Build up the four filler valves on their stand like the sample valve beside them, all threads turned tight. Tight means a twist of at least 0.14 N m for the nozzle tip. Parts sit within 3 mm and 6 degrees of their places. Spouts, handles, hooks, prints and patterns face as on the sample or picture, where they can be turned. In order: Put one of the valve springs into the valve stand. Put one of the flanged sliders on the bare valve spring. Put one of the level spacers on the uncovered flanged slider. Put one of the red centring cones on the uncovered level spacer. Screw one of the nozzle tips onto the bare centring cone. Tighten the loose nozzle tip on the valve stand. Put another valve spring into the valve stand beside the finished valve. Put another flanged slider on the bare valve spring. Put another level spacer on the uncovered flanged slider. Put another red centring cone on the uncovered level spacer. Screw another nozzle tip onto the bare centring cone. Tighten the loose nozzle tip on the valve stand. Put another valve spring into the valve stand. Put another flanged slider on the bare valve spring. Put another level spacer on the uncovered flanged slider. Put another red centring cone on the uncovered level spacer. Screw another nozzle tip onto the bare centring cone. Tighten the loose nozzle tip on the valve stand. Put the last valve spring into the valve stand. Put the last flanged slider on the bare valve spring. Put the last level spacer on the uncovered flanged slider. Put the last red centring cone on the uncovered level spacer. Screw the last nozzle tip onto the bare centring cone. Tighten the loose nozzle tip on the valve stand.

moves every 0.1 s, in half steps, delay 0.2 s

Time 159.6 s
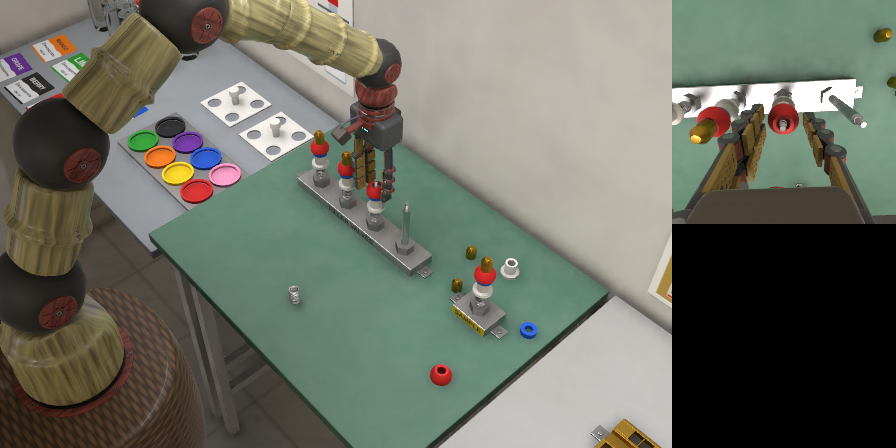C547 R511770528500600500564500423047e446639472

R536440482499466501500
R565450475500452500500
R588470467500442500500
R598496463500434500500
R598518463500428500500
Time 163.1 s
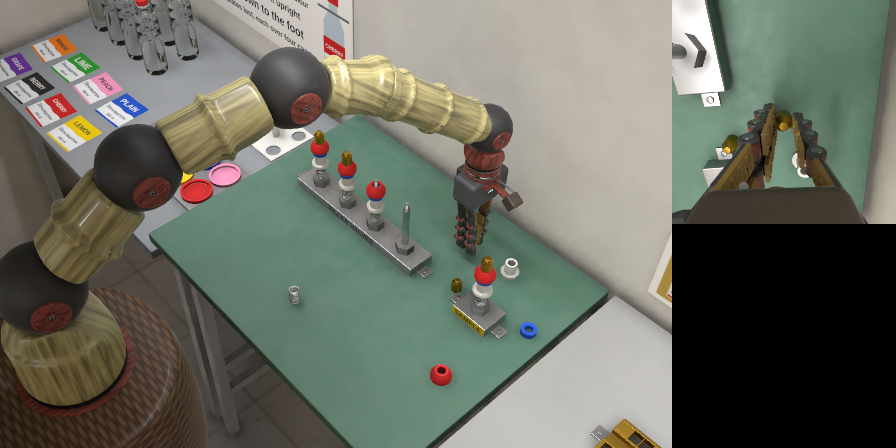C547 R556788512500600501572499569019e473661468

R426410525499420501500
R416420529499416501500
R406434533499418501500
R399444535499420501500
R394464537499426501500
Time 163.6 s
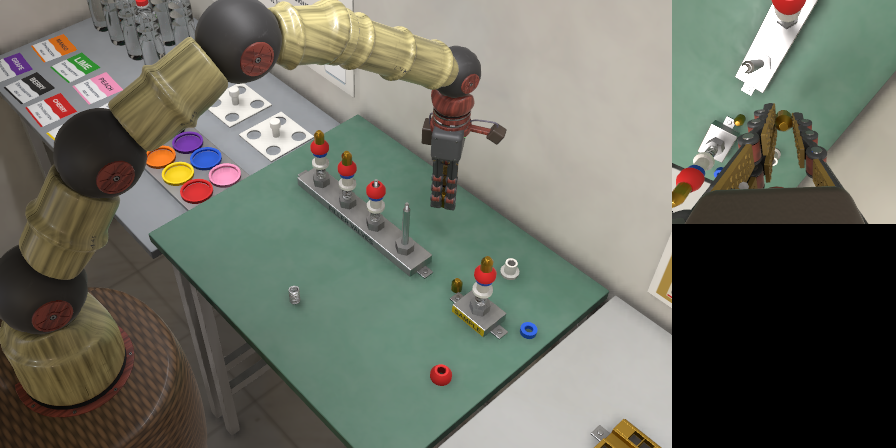C547 R538764518501600500511500599019e457642467

R395482536500434503500
R413500529500452503500
R440506519501470501500
R472506508501486501500
R492502500
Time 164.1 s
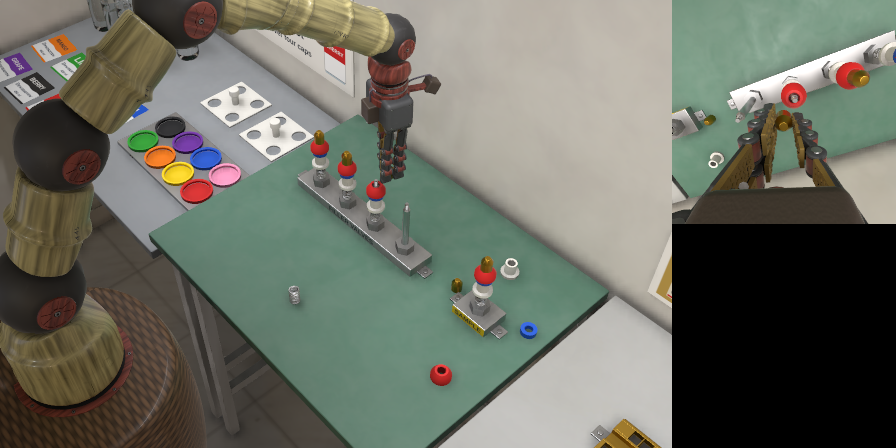C547 R513758528501600500456501590019e444634469

hold
R499496496500500500500
R497498497
R497506497
R500516497
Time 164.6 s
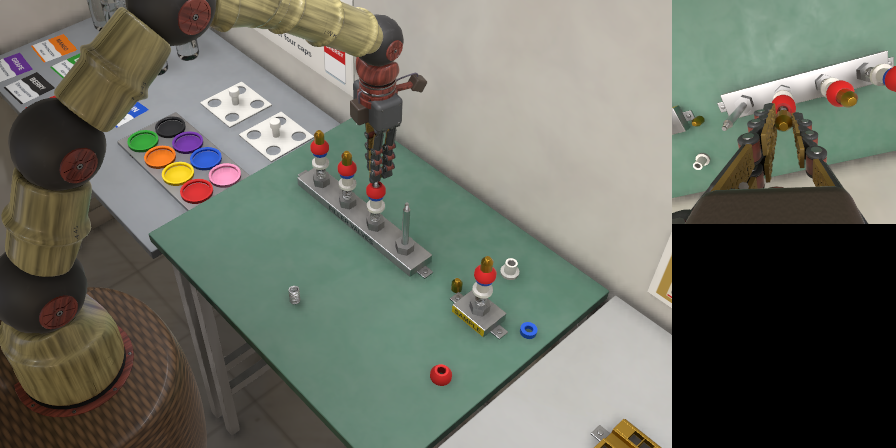C547 R511759528500600500453500588019e443634469

R500520497
R500520497
hold
hold
R499500499
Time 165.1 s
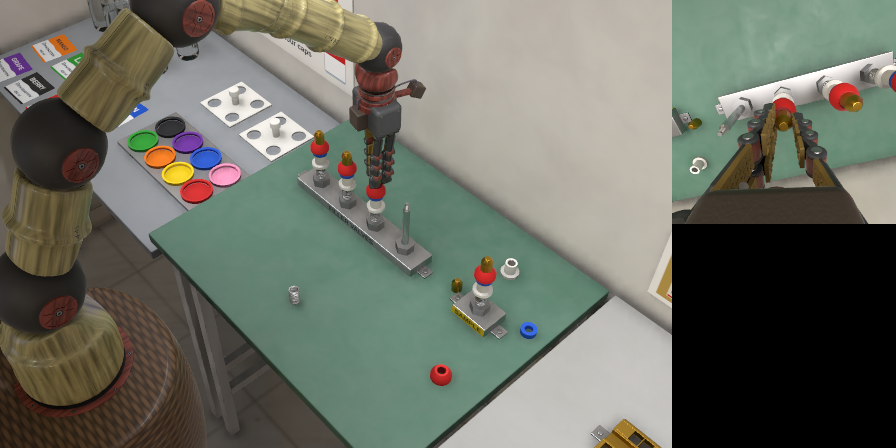C547 R511764528500600500453500588019e445636470

hold
R499500499500508500500
R499500499500546500500
R500500497500588500500
R500500497500610500500
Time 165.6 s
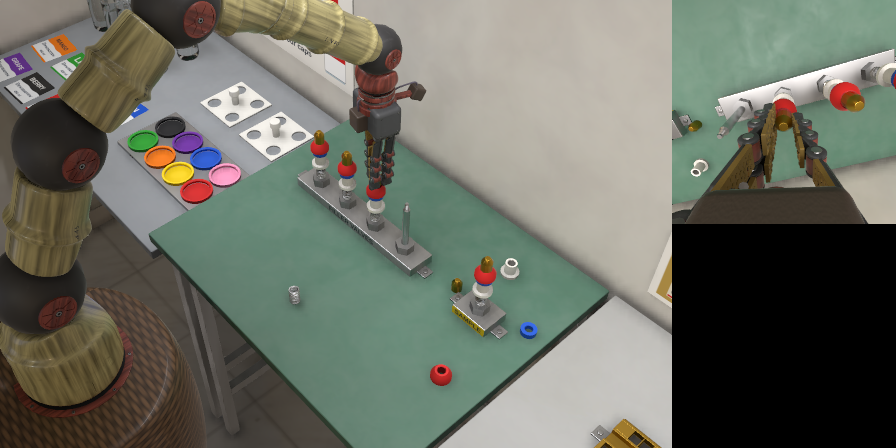C547 R511764528500600500464500593019e445636471

R500500497500616500500
R500500497501618499500
R500500497503618500500
R499500496501616501500
R499500496501616501500
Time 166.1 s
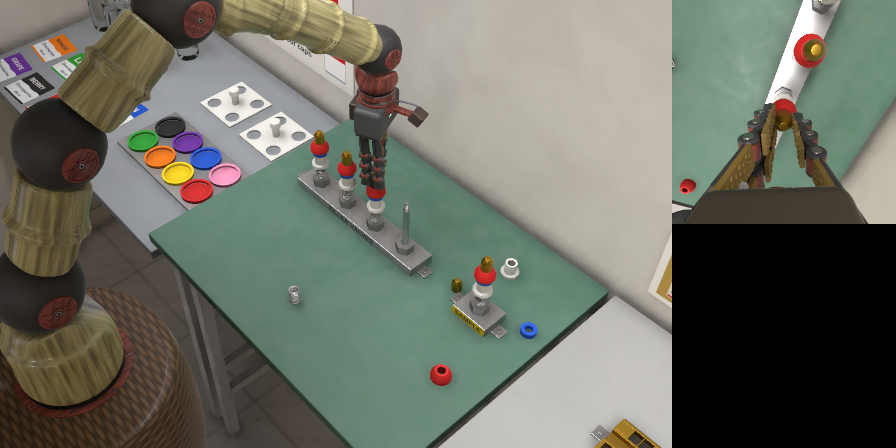C547 R511764528500600500561500579019e445636470

R499500496500616500500
R499500496500616500500
R499500496501616501500
R499500496501618501500
R499500496500618500500
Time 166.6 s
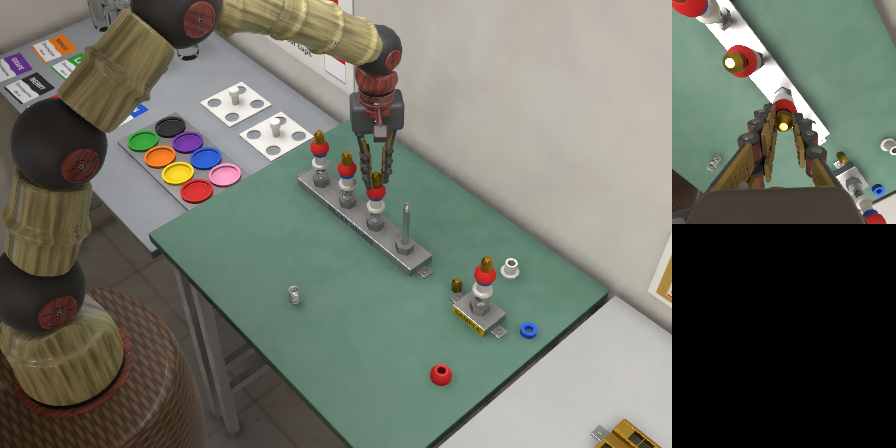C547 R511764528500600500599500488019e445636470

R499500496501616501500
R497500497503616500500
R497500497501618499500
R497500497501618501500
R497500497501616501500
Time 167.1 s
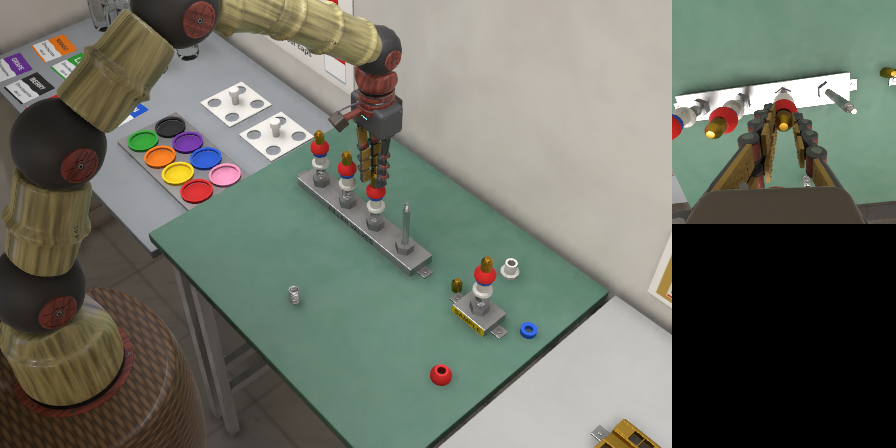C547 R511764528501600500539500408019e445636470

R497500497501616501500
R497500497503616500500
R497500497503616500500
R497500497503616500500
R497500497501618501500
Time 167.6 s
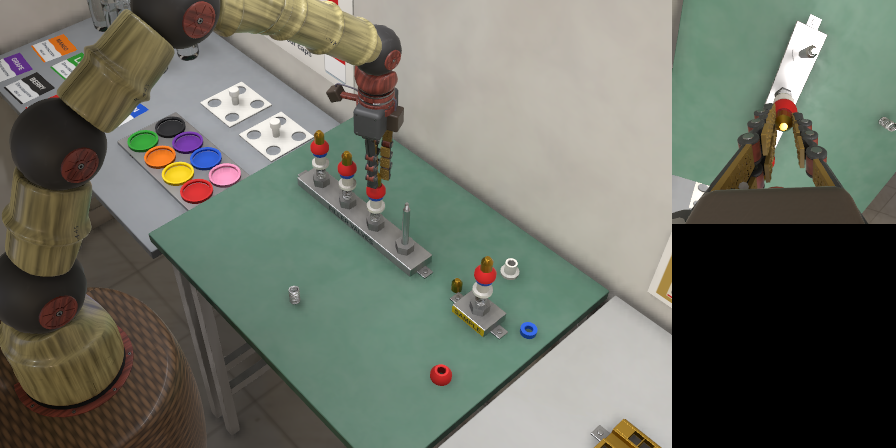C547 R511764528500600500441500420019e445636470

R499500499501618501500
R499500499501616499500
R499500499501616499500
R499500499503618500500
R499500499501610499510
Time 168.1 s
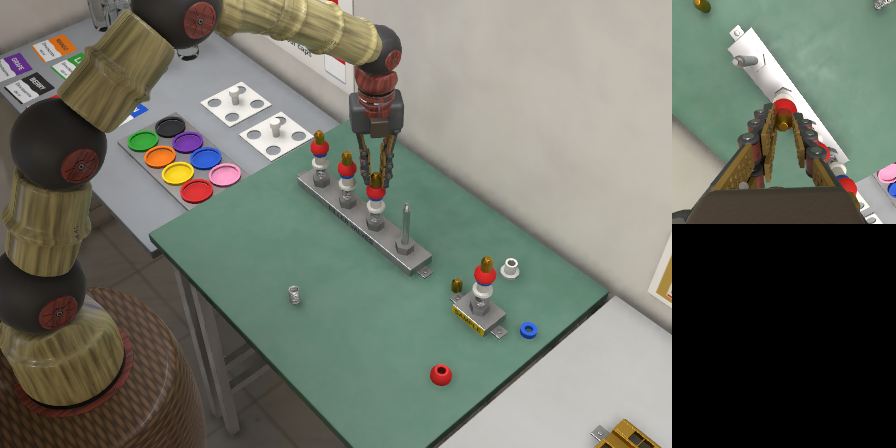C547 R511764528500600500401500511019e445636470

R499500499500570500509
R499500499500528500500
hold
hold
hold
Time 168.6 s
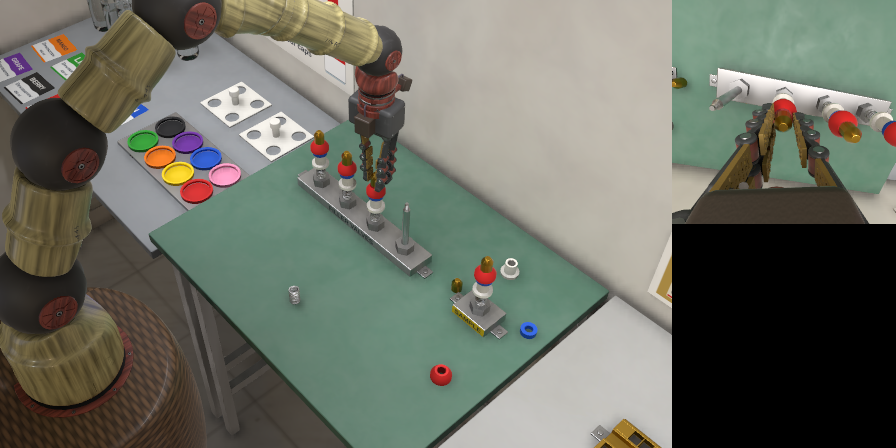C547 R511765529500600500420500559028e445636471

R499494496500492500500
R499496496500454500500
R500496497500412500500
R501496496500390500500
R501496496500386500500
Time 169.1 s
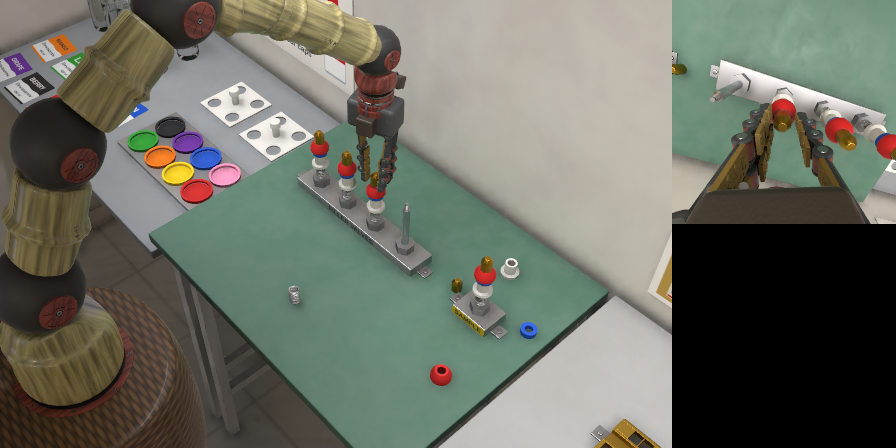C547 R511764528500600500405500531028e445636471

R499496496500384500500
R499496496500384500500
R499496496500384500500
R499498496500386500500
R500498497500386500500
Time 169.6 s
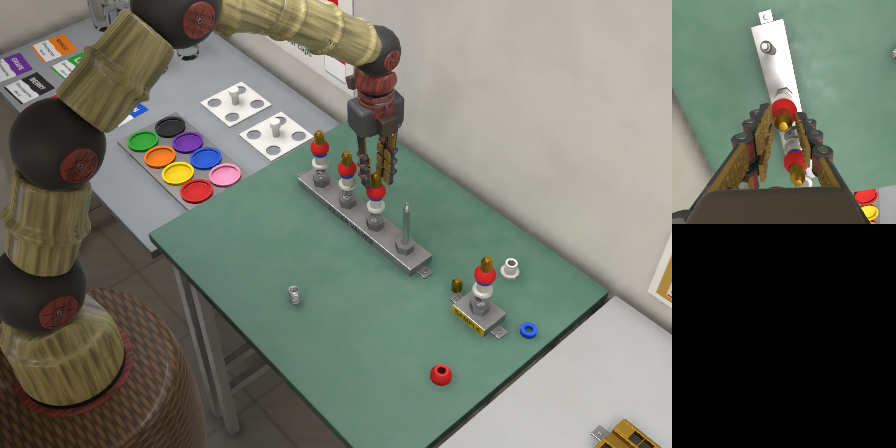C547 R511764528500600500419500442028e444636470

R500496497500384500500
R500496497500384500500
R500496497500384500500
R500496497500386500500
R500496497500386500500
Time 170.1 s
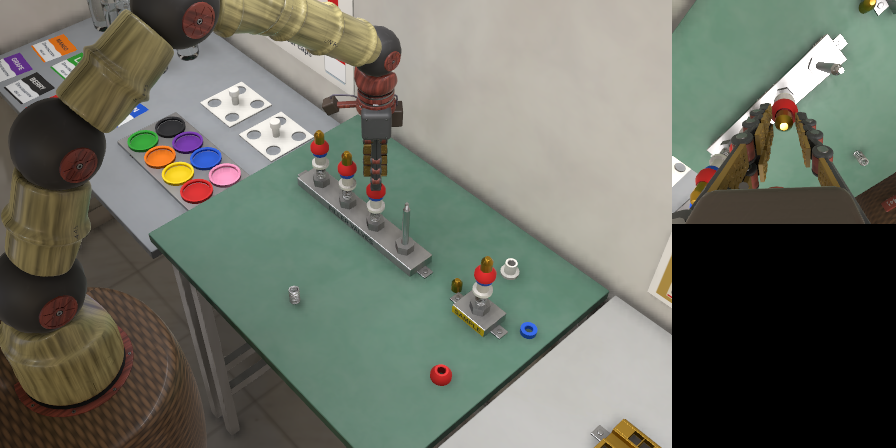C547 R511764528500600500520500402028e445636470

R500498497499384499500
R500498497499384499500
R500496497500384500500
R500496497500386500500
R499496496500386500500
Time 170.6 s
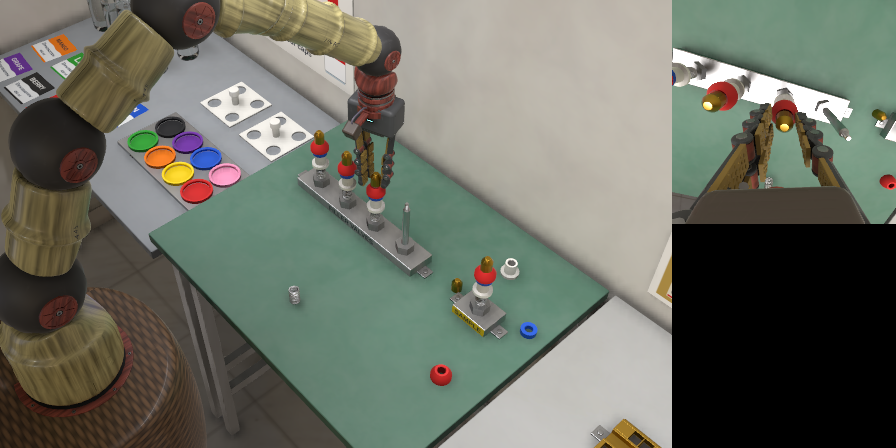C547 R511764528500600500595500468028e445636470

R499496496500384500500
R500496497500384500500
R500498497500386500500
R500498497500386500500
R500496497500384500500
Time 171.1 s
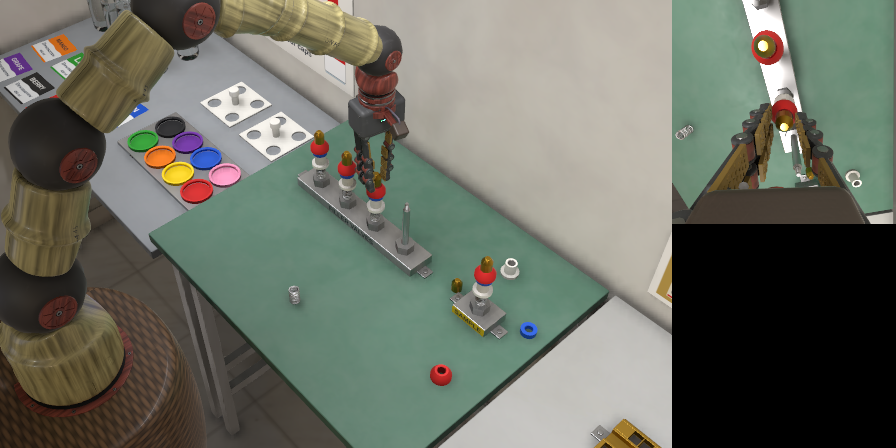C547 R511764528500600500575500566028e445636470

R499496499501384499500
R499496499501384499472
R497496497500386500500
R500496497500394500500
R500498497500430500500
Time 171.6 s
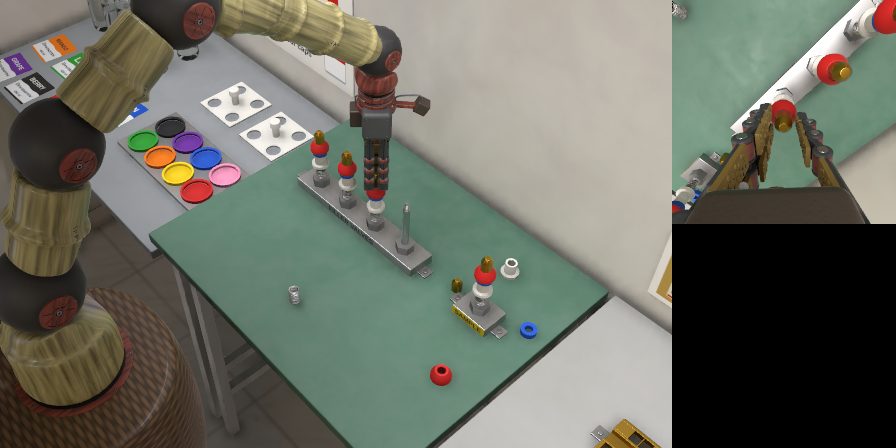C547 R511764528500600500491500600028e445636470

hold
Re508498509
hold
hold
hold
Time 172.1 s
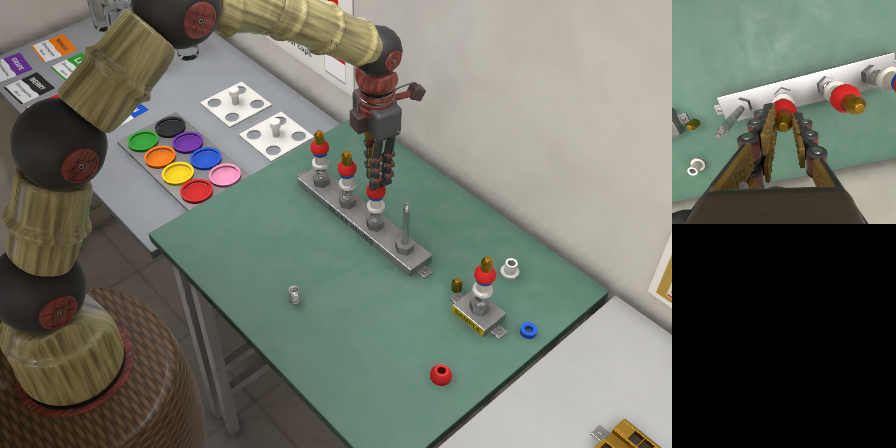C547 R511764528500600500452500588019e445636470

R500496497500546500500
R500498497500592500500
R500498497500614500500
R500498497500614500500
R499498496500616500500
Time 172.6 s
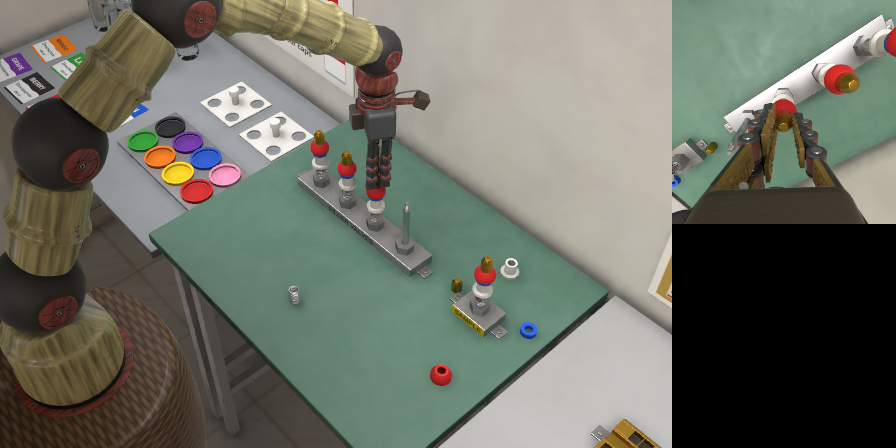C547 R511764528500600500503500600019e445636470

R499496496500616500500
R499496496500616500500
R499496496500614500500
R499496496501614501500
R499496496501616501500
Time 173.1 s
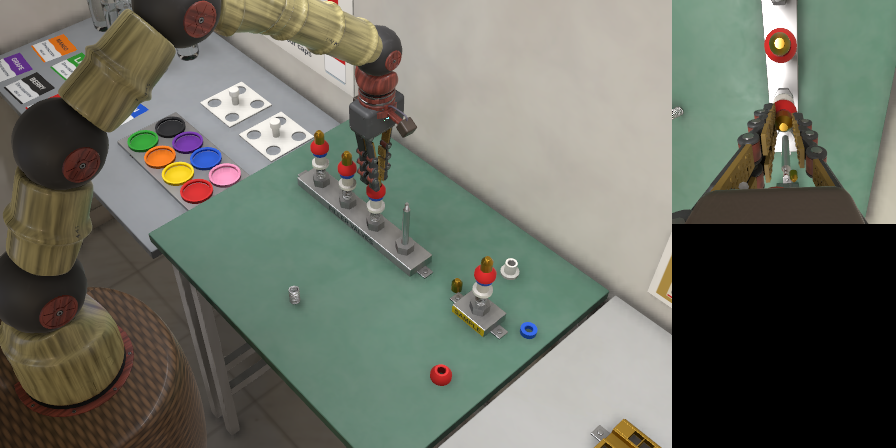C547 R511764528500600500588500548019e445636470

R499498496500616500500
R497498497500616500500
R497498497501616501500
R497498497501616501500
R497498497501614501500
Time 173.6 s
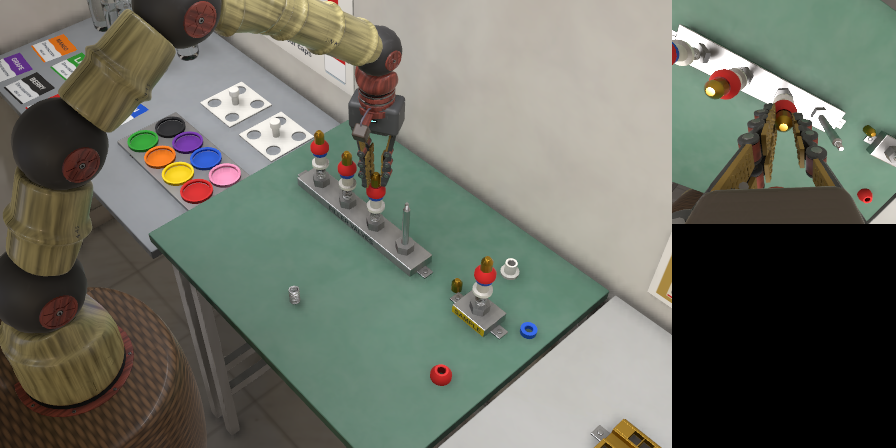C547 R511764528500600500585500448019e445636470

R497498497503614500500
R497498497503616500500
R497496497501616501500
R497496497501616501500
R497496497503616500500
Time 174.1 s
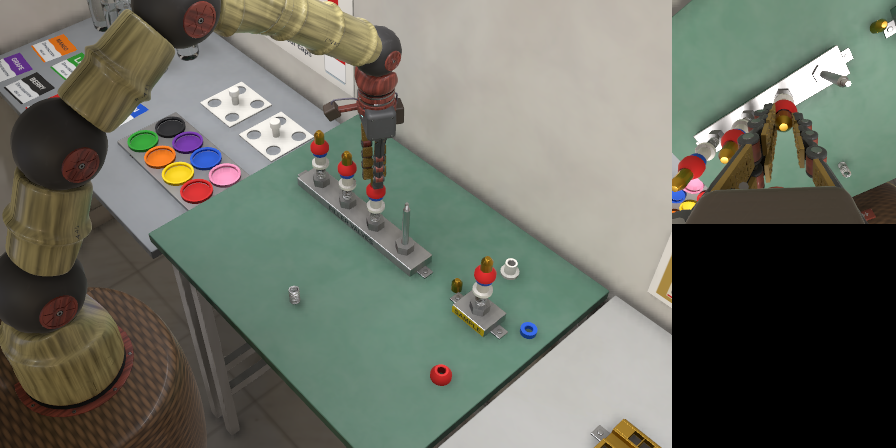C547 R511764528500600499498499400019e445636470

R497496497503614500500
R499496499503614500500
R499496499501616499500
R499498499501616499500
R499498499501616499500
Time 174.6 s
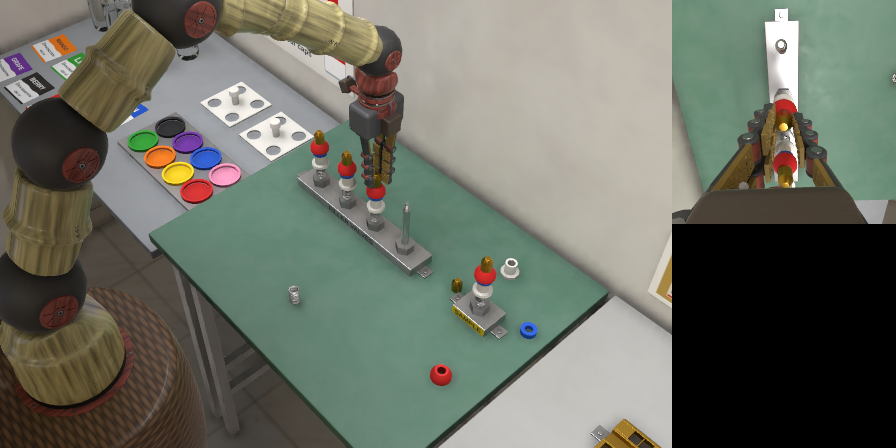C547 R511764528500600499413500451019e445636470

R499498499501616499500
R499498499501614499500
R499498499501606499510
R499496499501570499509
hold
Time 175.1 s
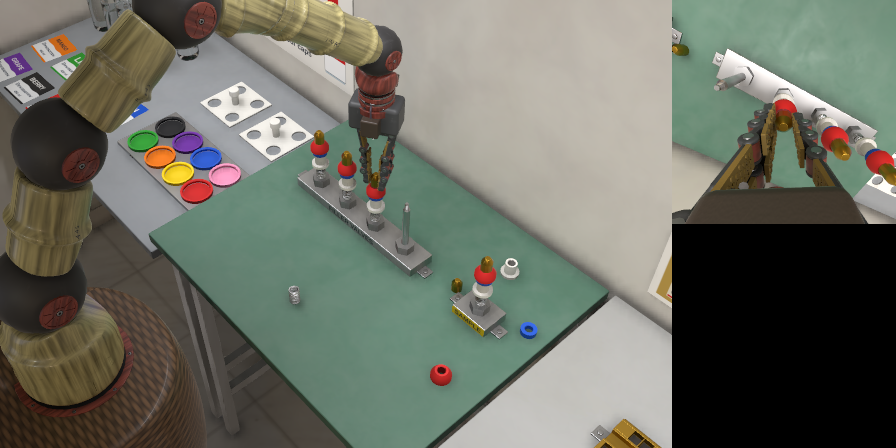C547 R511764528500600500413500549019e445636470

hold
hold
hold
R500498497500500500500
hold
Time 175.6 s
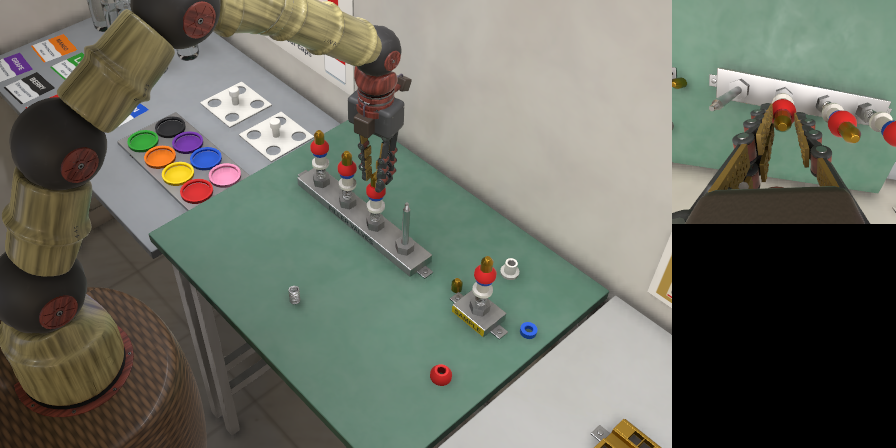C547 R511764528500600500419500559028e445636470

R501498496500492500500
R500496497500454500500
R499496496500412500500
R499496496500390500500
R499496496500386500500
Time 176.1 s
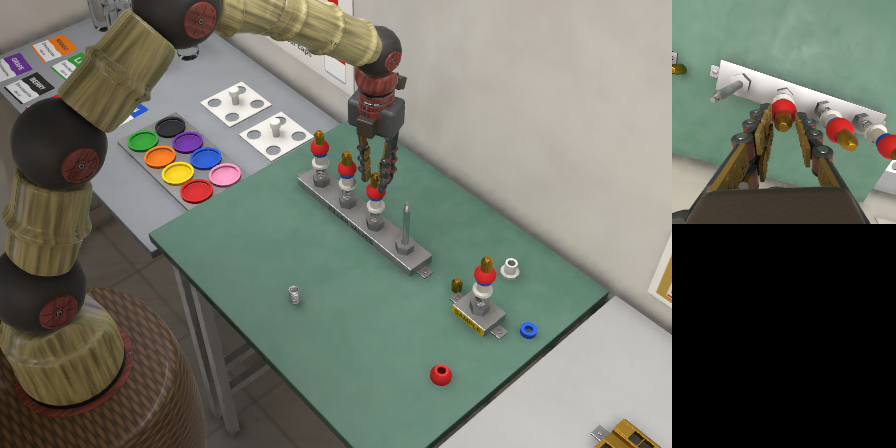C547 R511765528500600500409500540028e445636470

R500496497500384500500
R500496497500384500500
R500498497500384500500
R499498496500386500500
R499496496500386500500
